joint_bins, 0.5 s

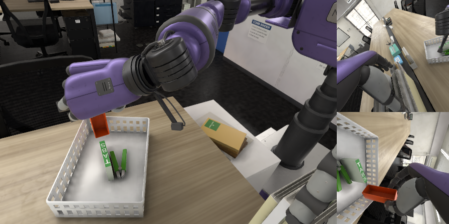R joints 98 1 -93 38 33 -89 28, 1082 -303 194, -9 -76 -64, 99 -12 -1, 44, tips 26 44 218, 41 114 220, 11 115 219, -18 75 98, -39 73 89. L joints 96 32 -57 92 57 -99 48, 892 244 373, 0 0 -100, -100 0 0, 168, tips 26 19 216, 37 -182 218, 7 -183 219, -22 -184 213, -49 -181 180. Torso joints 313. Camera 1182 228 589, -46 -62 -63, -83 55 6

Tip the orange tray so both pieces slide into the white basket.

129 123 127 121 126 127 123 44 128 128 128 128 128 128 128 128 128 128 128 128 128 128 128 128 128 128 128 128 128 128 255 128 128 128 128 128 128 128 128 128 128 128 128 128 128 128 128
